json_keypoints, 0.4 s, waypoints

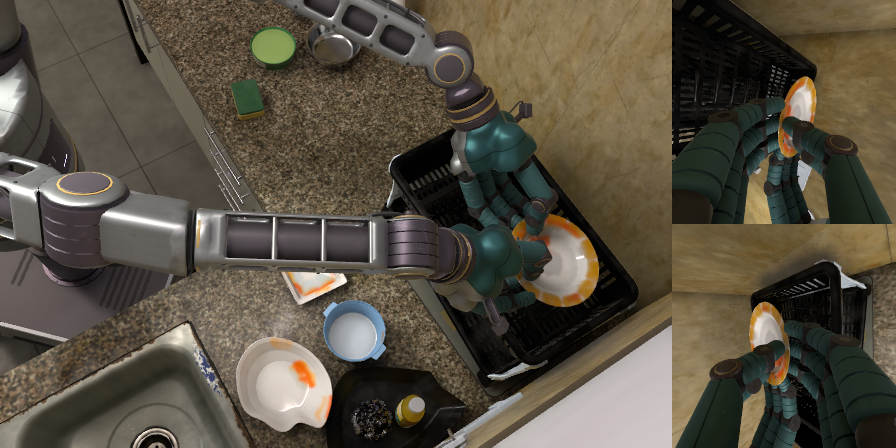R 1165 -82 339, 64 29 -71, -58 -42 -70, 0, tips 0 -13 231, 37 12 235, 0 12 235, -37 8 234. L 1161 24 337, 63 -40 -66, 61 -27 75, 0, tips 0 11 231, 37 -10 234, 0 -14 235, -37 -12 233. Camera 875 -544 1459, -5 39 -92, 97 23 5
{"right": {"points": [1087.3, -116.5, 423.5, 1170.4, -77.5, 345.6, 1158.8, -85.9, 331.6], "thumb": [0.0, -12.5, 230.9], "index": [36.8, 12.2, 234.7], "middle": [0.0, 12.3, 234.5], "ring": [-36.8, 8.1, 233.8]}, "left": {"points": [1085.1, 71.7, 416.0, 1167.3, 20.9, 344.2, 1155.1, 26.2, 329.3], "thumb": [0.0, 11.3, 230.6], "index": [36.8, -10.4, 234.1], "middle": [0.0, -13.5, 234.6], "ring": [-36.8, -12.1, 233.5]}}

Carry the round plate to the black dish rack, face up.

{"right": {"points": [1110.8, -107.9, 410.3, 1197.2, -73.8, 333.7, 1185.7, -82.3, 319.6], "thumb": [0.0, 12.5, 218.0], "index": [36.9, -4.6, 226.8], "middle": [0.0, -4.6, 227.4], "ring": [-36.9, -2.0, 229.9]}, "left": {"points": [1104.3, 72.0, 405.0, 1190.8, 25.6, 335.3, 1178.8, 30.3, 320.1], "thumb": [0.0, -12.7, 218.6], "index": [36.9, 1.5, 227.9], "middle": [0.0, 2.5, 228.4], "ring": [-36.9, 3.1, 227.0]}}
